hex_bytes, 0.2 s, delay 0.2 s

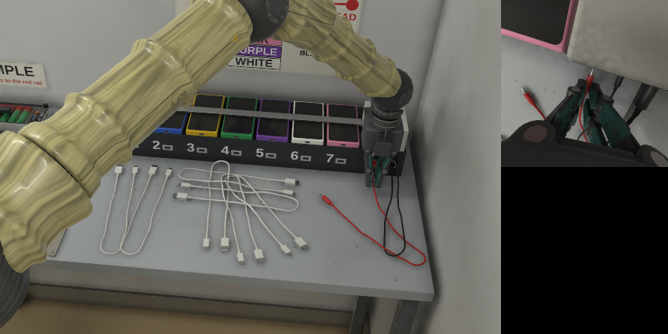R 306 927 1090, 0 100 1, 100 0 -9, 9. Base. Camera 974, 2 64 77, 100 -3 0

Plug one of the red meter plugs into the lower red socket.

8468017FF800800800FFF800800800
